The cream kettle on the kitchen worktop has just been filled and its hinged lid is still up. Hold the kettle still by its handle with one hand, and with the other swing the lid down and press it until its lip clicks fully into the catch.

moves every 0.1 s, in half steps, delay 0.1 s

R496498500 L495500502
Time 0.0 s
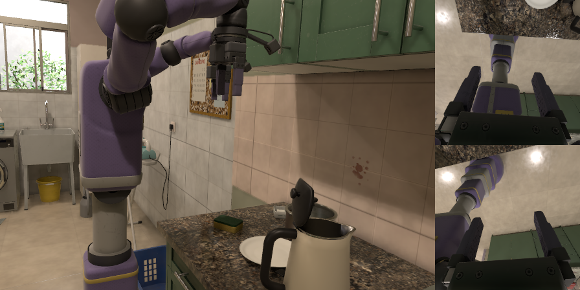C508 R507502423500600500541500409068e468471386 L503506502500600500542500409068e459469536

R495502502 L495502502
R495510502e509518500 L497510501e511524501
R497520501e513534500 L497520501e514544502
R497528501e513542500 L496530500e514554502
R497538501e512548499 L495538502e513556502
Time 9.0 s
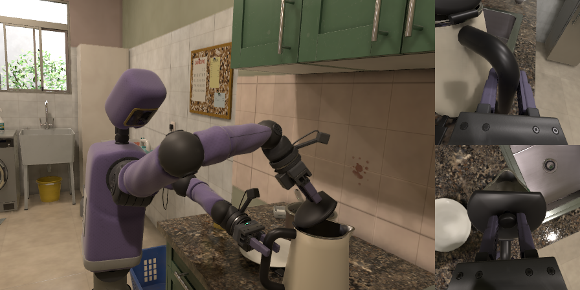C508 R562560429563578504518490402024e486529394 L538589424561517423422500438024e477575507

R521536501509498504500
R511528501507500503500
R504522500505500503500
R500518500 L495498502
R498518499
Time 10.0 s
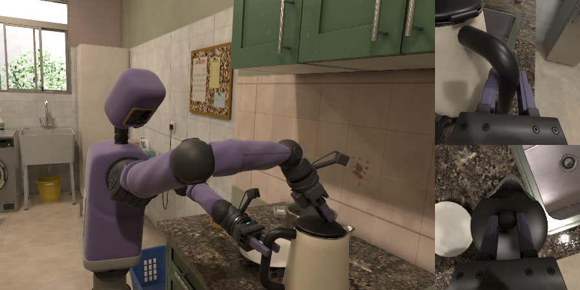C508 R569570429559580513522500402023e491532396 L538589424561517423422499438024e477574506

R498526499
hold
hold
R498516499
R498510499
R498508499
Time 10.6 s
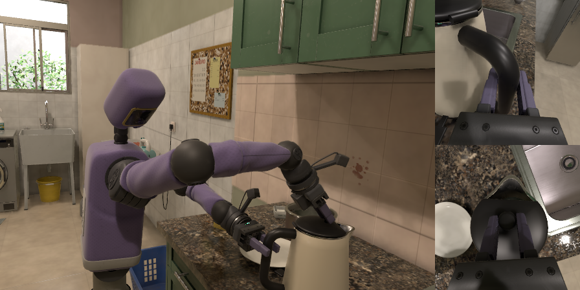C508 R569570429559580514522500402023e491533396 L538589424561517423422499438024e477574506

hold
hold
R496498500500500500500
hold
hold
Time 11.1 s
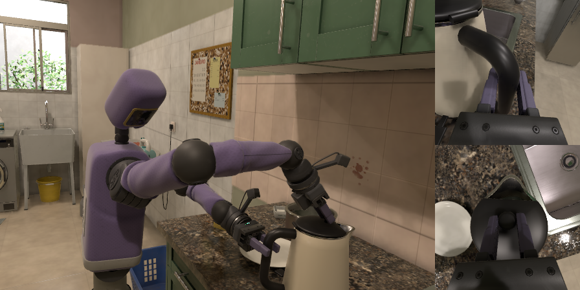C508 R569570429558580513522500402023e491532396 L538589424561517423422499438023e477574506

R495498502
hold
hold
hold
hold
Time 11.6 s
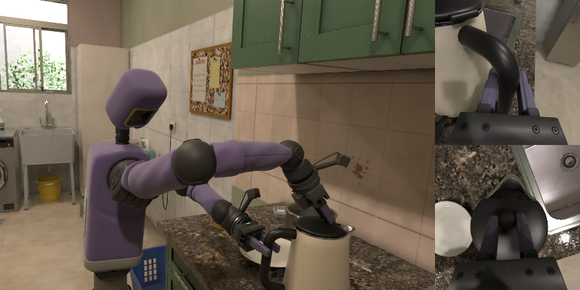C508 R569570429558580513522500402023e491532396 L538589423561517423422499438023e477574507

hold
R495498502500500500525 L495498502501500498529
hold
hold
hold
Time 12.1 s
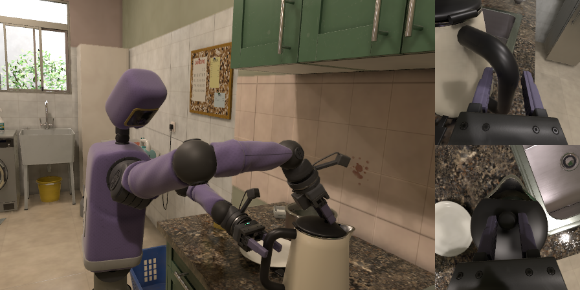C508 R569570429558580513522500402034e491532396 L538589423561517423422499438045e477575507

hold
hold
R492490498 L485496513
R487476498499500502500 L467490537
R481456498 L452486559
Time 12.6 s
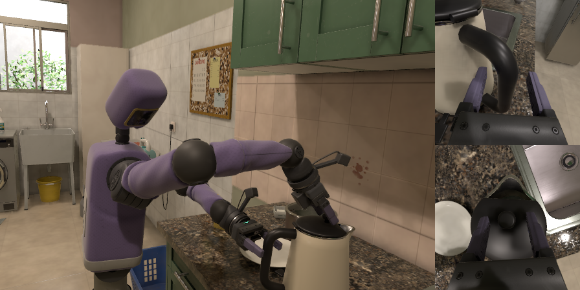C508 R569569429558581513522500402048e491532396 L536589425561517423422500438052e477575508

R472438498 L441482574
R464432496 L442484570
R461436493 L453486553
R466446493 L470490535
R472460493 L486496515
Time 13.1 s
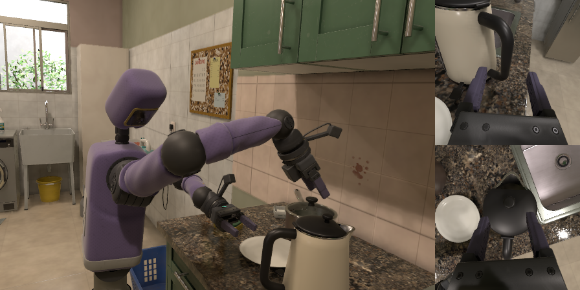C508 R561553427557581513522500403048e486528395 L523585442561517423422500438052e473577530

R480474495
hold
L497498501
hold
hold
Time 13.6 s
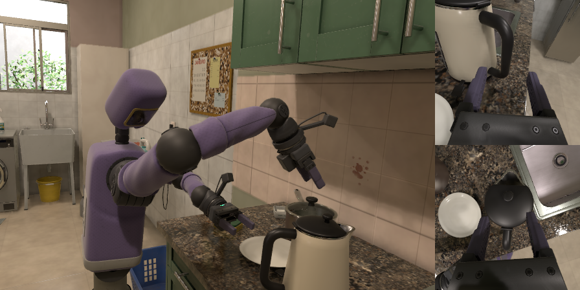C508 R558548426557581513522500402048e484527394 L522585443561517423422500438052e472577532

R495498502
hold
R495498502
R495498502
R495498502
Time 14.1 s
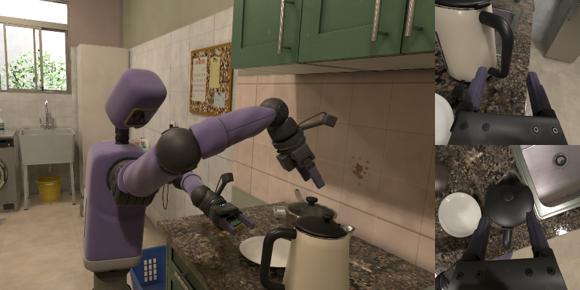C508 R558548427557581513522500402048e484527394 L522585443561517423422500438052e472577532

hold
hold
hold
hold
hold
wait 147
done
